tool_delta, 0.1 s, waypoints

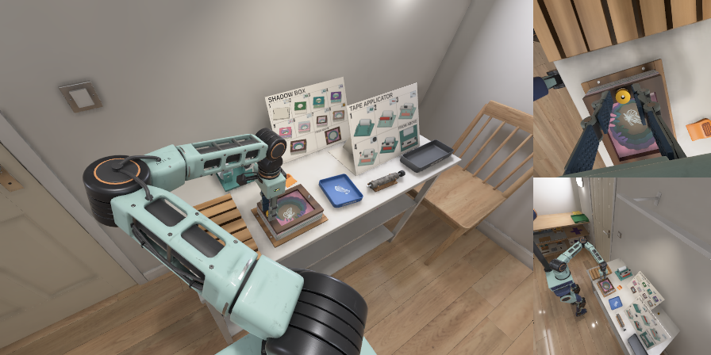R 7 673 499, 0 100 -1, -46 0 89, 35. Base. Head -29 46. Camera 767, 0 72 70, 100 0 0

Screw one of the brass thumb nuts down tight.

R498493505500500497500 B500500500 E501500
